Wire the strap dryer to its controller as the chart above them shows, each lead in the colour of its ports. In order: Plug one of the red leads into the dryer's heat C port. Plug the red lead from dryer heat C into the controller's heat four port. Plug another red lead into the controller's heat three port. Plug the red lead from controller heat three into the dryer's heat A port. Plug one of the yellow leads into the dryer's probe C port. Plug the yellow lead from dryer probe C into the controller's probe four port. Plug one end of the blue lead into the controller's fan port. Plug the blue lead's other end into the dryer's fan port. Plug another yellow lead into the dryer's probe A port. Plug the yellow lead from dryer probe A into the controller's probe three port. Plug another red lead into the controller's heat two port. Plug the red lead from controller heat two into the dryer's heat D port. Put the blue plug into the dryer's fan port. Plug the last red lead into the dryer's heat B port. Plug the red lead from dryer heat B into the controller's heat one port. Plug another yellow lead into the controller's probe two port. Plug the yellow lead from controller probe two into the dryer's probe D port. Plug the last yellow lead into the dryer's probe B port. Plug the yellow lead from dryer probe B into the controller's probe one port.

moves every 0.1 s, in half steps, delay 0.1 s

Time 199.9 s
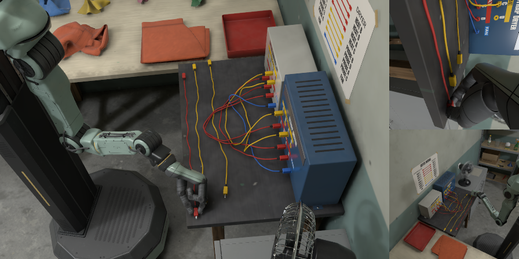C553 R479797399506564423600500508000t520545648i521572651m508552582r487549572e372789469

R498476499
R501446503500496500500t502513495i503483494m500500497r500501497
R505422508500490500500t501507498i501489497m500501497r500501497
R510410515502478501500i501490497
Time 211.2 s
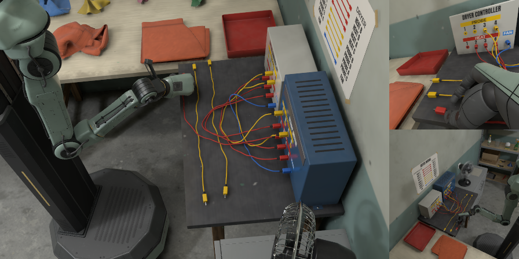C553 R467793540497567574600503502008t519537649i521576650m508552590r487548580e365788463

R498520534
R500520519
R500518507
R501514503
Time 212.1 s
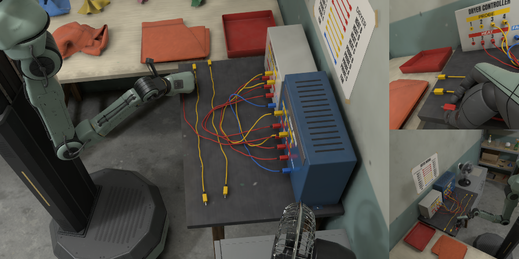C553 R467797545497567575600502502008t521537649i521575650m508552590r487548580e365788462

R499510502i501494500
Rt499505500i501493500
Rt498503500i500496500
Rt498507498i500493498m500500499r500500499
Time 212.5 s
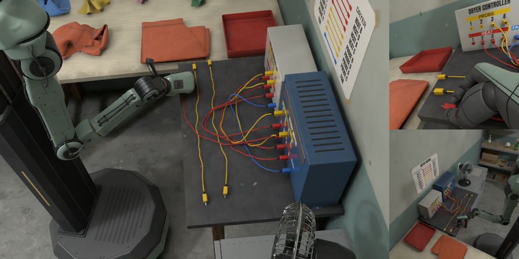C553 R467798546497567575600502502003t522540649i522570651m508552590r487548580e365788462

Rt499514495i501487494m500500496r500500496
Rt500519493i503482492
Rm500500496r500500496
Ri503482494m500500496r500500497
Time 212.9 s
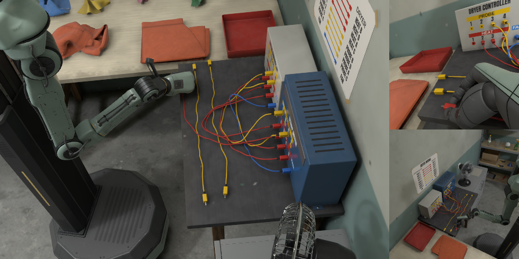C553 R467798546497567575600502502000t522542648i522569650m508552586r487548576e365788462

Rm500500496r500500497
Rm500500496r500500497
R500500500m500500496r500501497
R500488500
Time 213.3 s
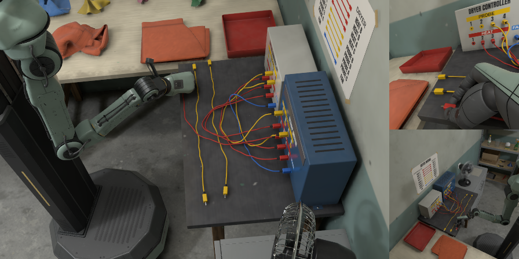C553 R467798546497567574600502502000t521542648i522569650m508553581r487549572e365788463

R504474500499506502500m500500497r500501497
R512466500500520500500t500512497i502487496m500500497r500501497
R520466498500530500500t501510497i502489496m500501497
R529470499500534500500t501512496i502487495r500501498
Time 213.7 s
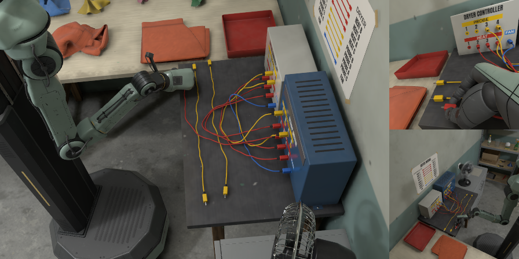C553 R470791545507567574599503489000t520542649i521569651m508553577r487550569e368789463

R540476499501536498500t502514496i503485495r499502499
R549484499499538497500t502516495i503484494
R557490499498538499500t502518494i503482493
R561494499500538500500
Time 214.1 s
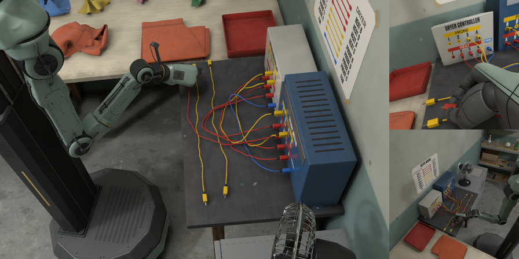C553 R482787545528567569592502461000t520542648i522569650m508554576r486552567e375789467

R566498500500538500500
R568500499498538499500
R571502498498538499500
R573504499498538499500
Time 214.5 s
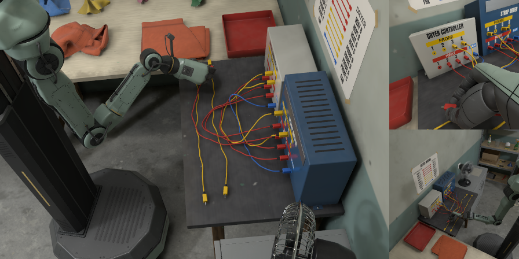C553 R498787544547567558577502436000t520542648i522569650m508554576r486552567e387788477

R573504502498538499500
R572504501500538500500
R570502500499538502500
R570502500497540501500
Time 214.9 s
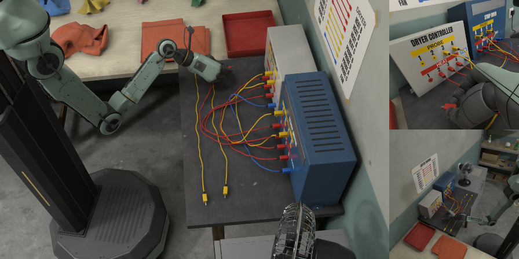C553 R514788544562567542555501417000t520542648i522569650m508554576r486552568e400784490

R566502503498540499500
R562502502498538499500t503517494
R557500502499536502500
R552502503499536502500
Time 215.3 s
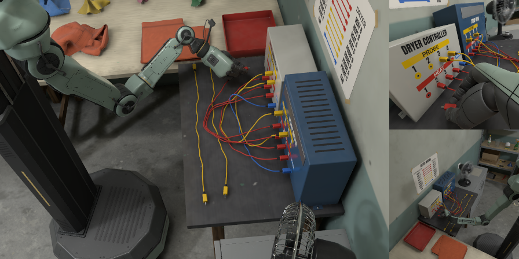C553 R529788543571567522529501404000t520542648i522569650m508554576r486552568e415775503

R546502505499534502500
R537504504500528500500
R528504503500520500500
R523504500t503515496i503485495
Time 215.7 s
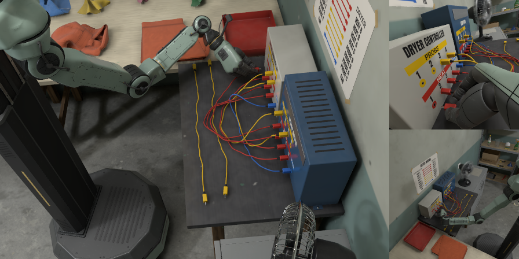C553 R538789544574566506508500400000t520542648i522569650m508554576r486552568e426763514

R517502499t503517495i503483494
R507502500t503512497i502488496
Rt502507498i501492497
hold
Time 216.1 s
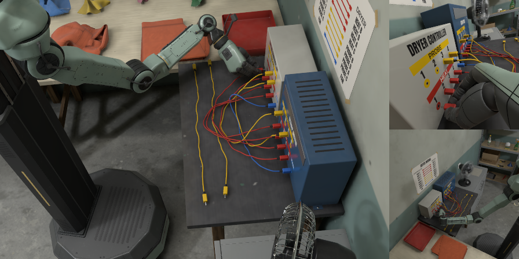C553 R540789544574567505507500400001t521542649i522570650m508554576r486552568e428761514

hold
R506500501499506502500t501510497i501490497
R511500502500512504500t502513496i502487496
R511498502501510503500t502515495i502485495
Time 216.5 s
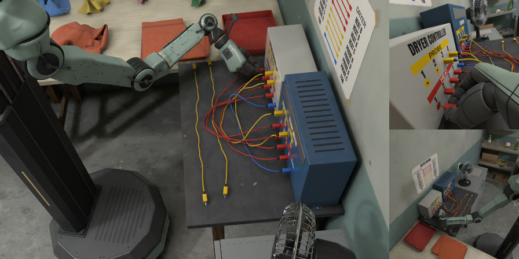C553 R541789544574568502503500400001t521542649i522570650m508554576r486552568e431758517

R507500500t502513496i502486495
R506500501
R506498501
R507498500
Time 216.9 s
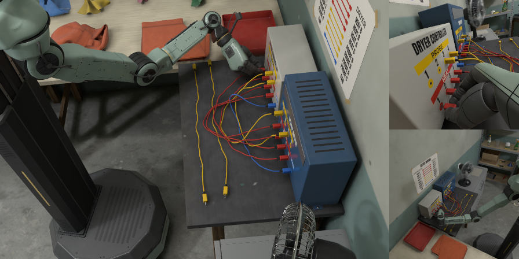C553 R542789544573568501501500400000t521542648i521570650m508554576r486552568e433756518

R507500500t503516495i503483494
Rt503518494i503481493
Rt503521493i504478492
Rt504524491i505475490
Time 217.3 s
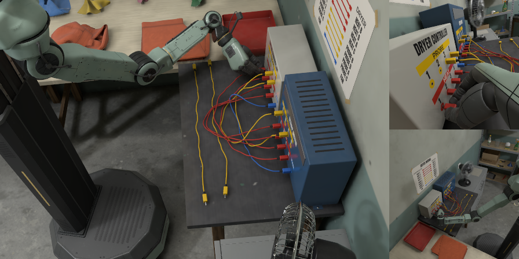C553 R543789544573568501501500400000t521542648i521569650m508554576r486552568e433755518

Rt504526490i505473488
Rt504527489i502470486
Rt502527489
hold
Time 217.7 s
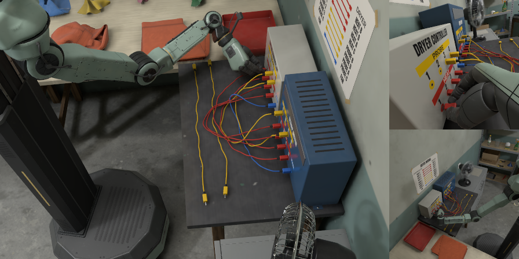C553 R543789544573568501500500400000t519544648i524569651m508554576r486552568e433755518

hold
R502504504500500496500
R505508508500500488500
R506508509500498488500
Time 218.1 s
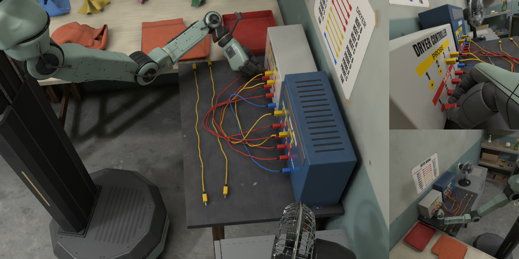C553 R543789544575566500500500400000t518544648i524570651m508554576r486552568e433755518

R509506508
R510506506501498498500
hold
hold
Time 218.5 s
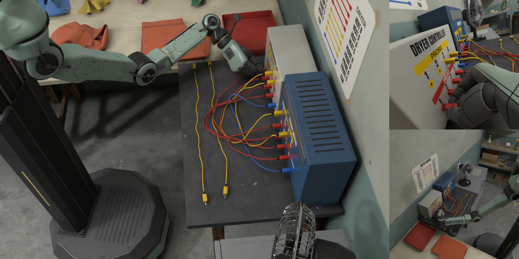C553 R544790544578563500500500400000t517544648i524570651m508554576r486552568e432756518

R509504508
R512502512501498503500t505525490i503471487
R512500514501498505500i503472488
R512502514t505524491i503473488
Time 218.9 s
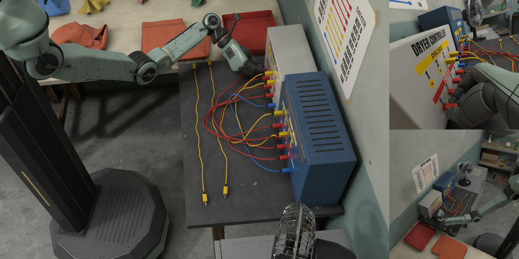C553 R544789545577564500500500400000t517544648i522570650m508554576r486552568e433754519

R513506510
hold
R513504510t504522491i504473489
hold
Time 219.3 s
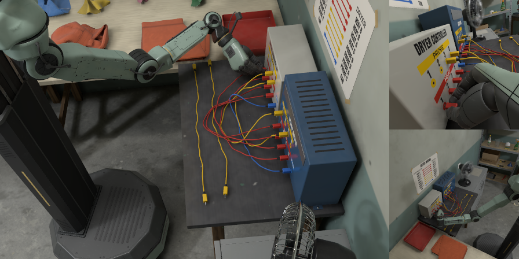C553 R544789545576564500499500400000t518545648i522571651m508554576r486552568e434754519

Rt504522492
hold
Rt504523491i505471488
R513504506t505526490i506469487
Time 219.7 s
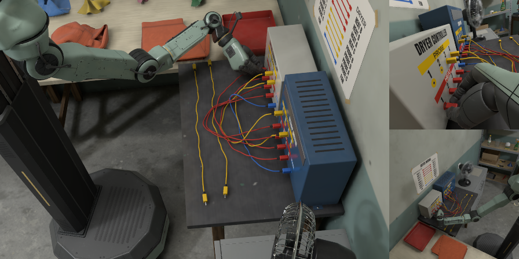C553 R544789545576565500499500400000t518545648i522571651m508554576r486552568e434754519

R514504504501496498500
R516506505
R514506504
hold
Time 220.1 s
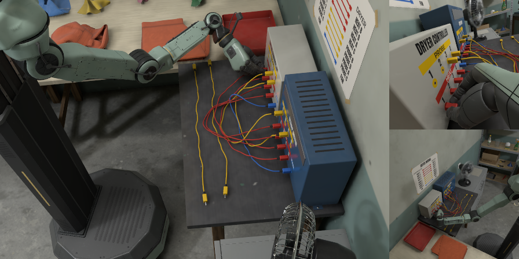C553 R545789545577564500500500400000t518545648i521571650m508554576r486552568e434754519

hold
R508504502t504522491i505473489
R506504501t502509497i502488497
R504506500t500499500i500501500
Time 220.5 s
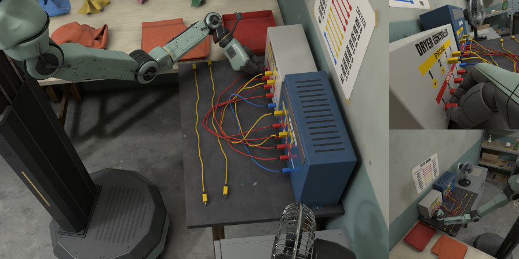C553 R545789545577564501501500400000t518544648i521571651m508554576r486552568e434754519

R501506498
R501504498
R498500499t500499500i500501500
R491486499t500498500i499502500
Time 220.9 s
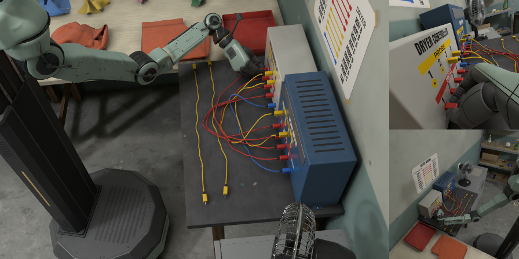C553 R545789544577564501501501400002t518542648i521573651m508554576r486552568e433755518

R485474498500498500500t500496500i499504500
R480468498500488500500
R476470497500478500500t501497500i500502499m500500502r500498505
R473476498500472500500i500500499m500499508r500499506
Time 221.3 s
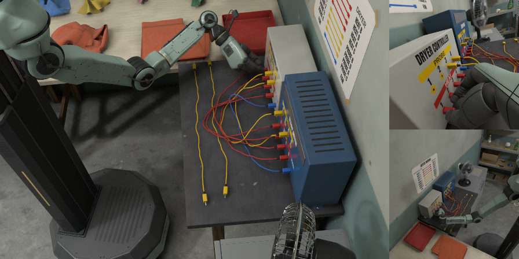C553 R541783544576564508510501401008t518538648i521577651m508554576r486551568e428762514

R469482498500468500500i500499500m500499506r500499506
R465490500500464500500t501499500i500499500m500497507r501499506
R462498501500462500500m500498505r501499505
R461506502500464500500r501498505
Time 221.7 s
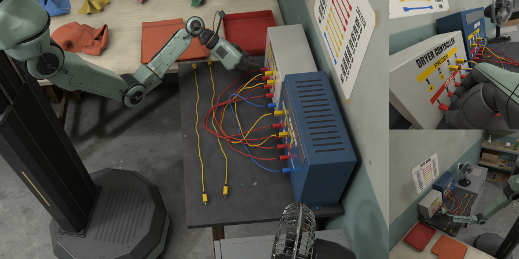C553 R533781545571565528536501407007t519537648i521576650m508550585r487549577e417774503

R458510503500464500500m500500503r500499503
R457514505500462500500m500501502
R459516506500462500500
R459516506500464500500m500501501
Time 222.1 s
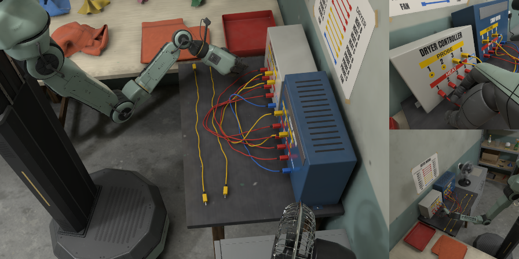C553 R523784547559566547561501421008t519537648i521576650m508551588r487548580e406781493

R459516506502464501500m500501501
R458516507502462501500
R459514506500462500500
R461512507500464500500
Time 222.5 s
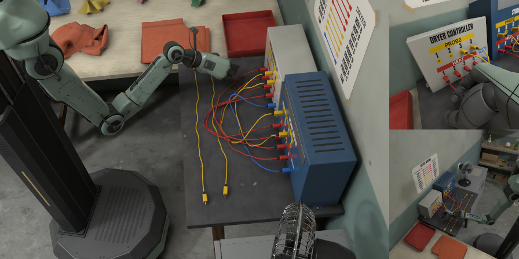C553 R513787549544566561581501441008t519537648i521576650m508552589r487548580e397786483

R463510508499464502500
R464508509499462502500
R465506507501462503500
R469504505502462501500
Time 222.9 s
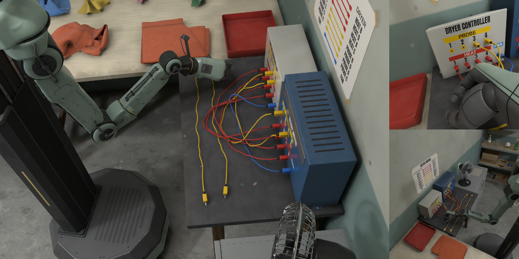C553 R504789552524567571594502466008t519537648i521576650m508552589r487548580e393787478

R472502504500462500500
R475506506499464502500
R478506505499464502500
R485506502499466502500
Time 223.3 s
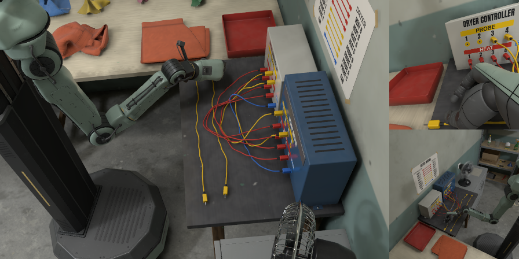C553 R497790553503567574600502494008t519537648i521576650m508552589r487548580e393787476

R490506501499474502500
R495506501500482500500
R495508501500490500500
R497506501
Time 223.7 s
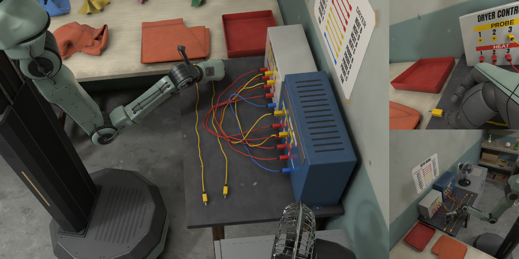C553 R495791553492567573600502509008t519537648i521576650m508552589r487548580e395787476

hold
hold
R500502512502498501500
R498506527
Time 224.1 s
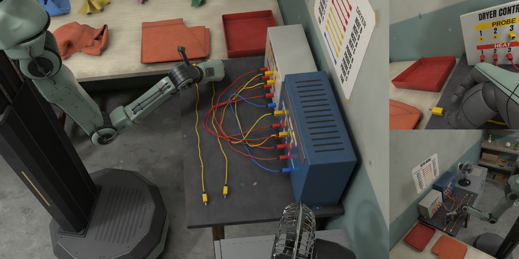C553 R495792554491567574600502510008t519537648i521576650m508552589r487548580e395787476

R496512537499498502500
R495518544
R496522533500498500500
R499522518
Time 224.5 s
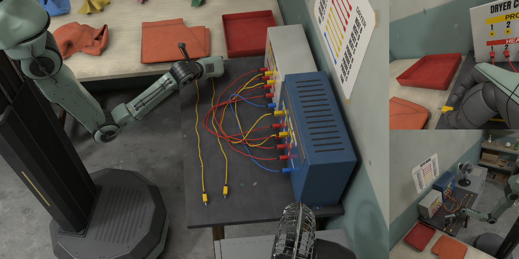C553 R494795562490567573599503511008t519537648i521576650m508552589r487548580e397787478

R499518506
R499514502
Ri500499500
Rt500505499i501494499m500501499r500500499
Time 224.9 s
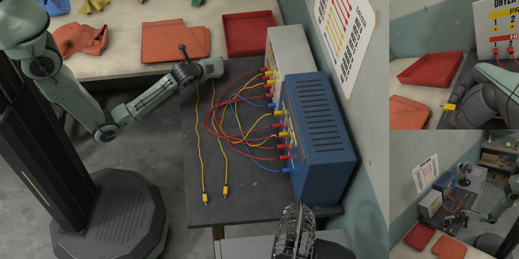C553 R494797563490567574599503511008t520537648i521575650m508552589r487548580e396787478

Rt500510498i501489497m500500496r500500496
Rt501513497i502487496
Rt500512497i502490497m500500496r500500496
R500506500t500514496i502488496m500500496r500500497
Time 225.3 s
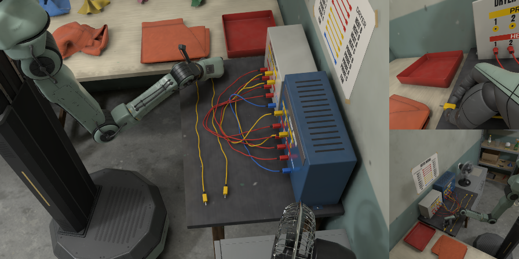C553 R494798564490567574599503511001t522541648i522570649m508552585r487549576e396787478

R500506500500500500500i502487496m500500496r500500497
Rt499514495m500500496r500500497
Ri502486495m500500496r500501497
Rt499515495m500500496r500501497
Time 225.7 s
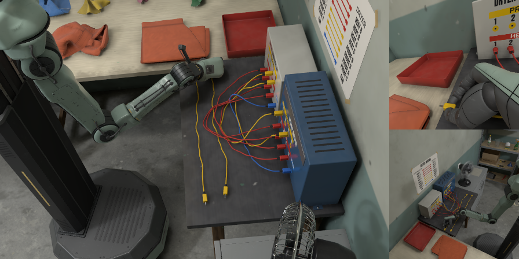C553 R494798564490566574599503511000t522542648i522569649m508552580r487549572e396787478

R500502500
R500492500m500501498r500501497
R500476500
R503448499500504500500t500509498i501491498m500501498r500501498
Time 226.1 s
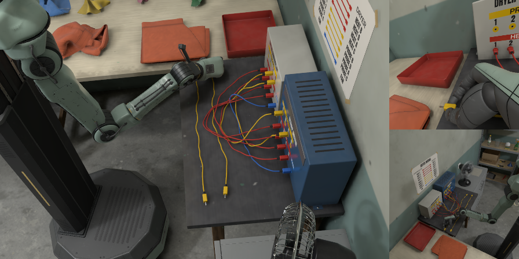C553 R494796564490567574599503511000t520542647i522569649m509553577r487550568e397787478

R505426496500510500500t501505499i501496499r500502499
R509414494500520500500i501494498m500501499
R515412490500528500500t502508498i502492497
R522422487498532499500t502510497i502490496
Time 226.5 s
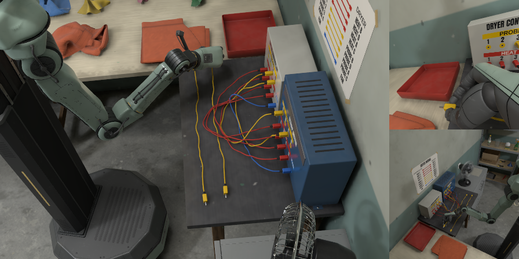C553 R496778562501567575600503497002t520541648i522570649m509554575r487552567e400785481

R526434483498534499500t502511496i502489496
R530450481500536500500t502513496i502487496
R534464478500536500500t502515495i502486495
R536478475498536499500
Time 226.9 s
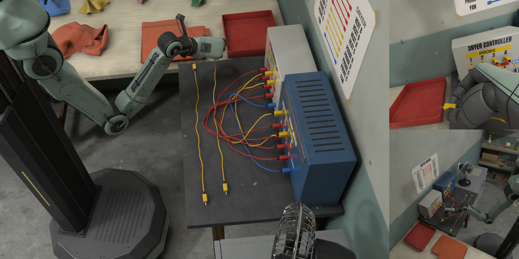C553 R504766558520567572595503470001t520542648i523570649m509554575r487552567e405783486

R537486473498536499500i501485495
R538494472500536500500
R538500472498534499500
R537508469498536499500
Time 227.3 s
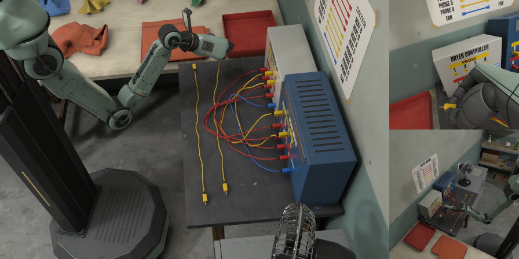C553 R513764551539567563584502446001t520542648i522570650m509554575r487552567e408782490

R536512471498536499500
R536512471498536499500
R535514470498536499500
R534514471500536500500t502513496i502487495
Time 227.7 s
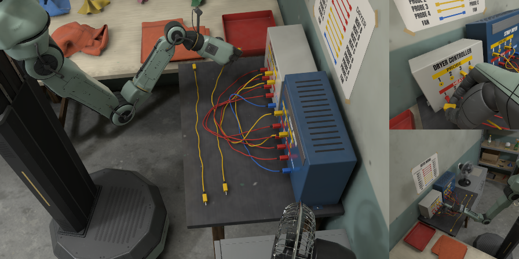C553 R522767544555567550566501425001t520542648i522570650m509554575r487552567e410780494

R532514475500536500500t503515496i503485495
R529514475497536501500
R528512477497534501500
R529510480498534499500i502485494
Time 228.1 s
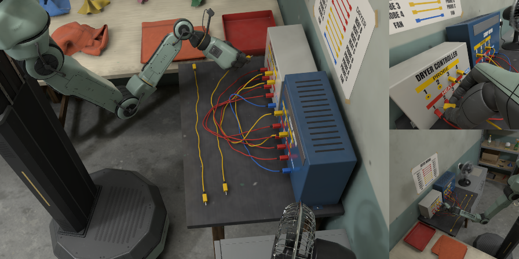C553 R529770537566567533544501410001t521542648i523570650m509554575r487552567e416776499

R527510482498536499500t502512496i501487495
R525508485499536502500t502513495i502486494
R525504489499534502500t502515495i502485494
R522502495498530499500t502515495
